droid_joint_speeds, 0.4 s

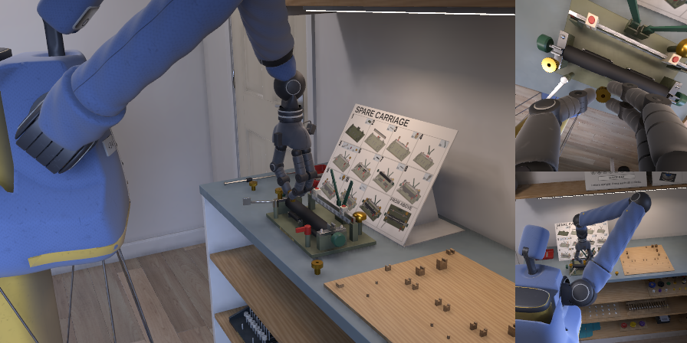R joints 133 30 -125 127 -59 22 -118, 597 -117 118, -1 2 -100, 50 -86 -2, 15, tips 0 -19 176, 15 18 178, -15 19 178. Torso joints 588. Base. Camera 323 -1454 597, 13 94 -30, 99 -15 -5

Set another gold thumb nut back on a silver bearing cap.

[-0.07, 0.32, -0.04, -0.21, -0.28, -0.01, -1.06, 0.99, 0.000, 0.000, 0.000, 0.000, 0.000, 0.000, 0.000, 0.000, 0.000, -0.002, 0.000, 0.000, 0.000]
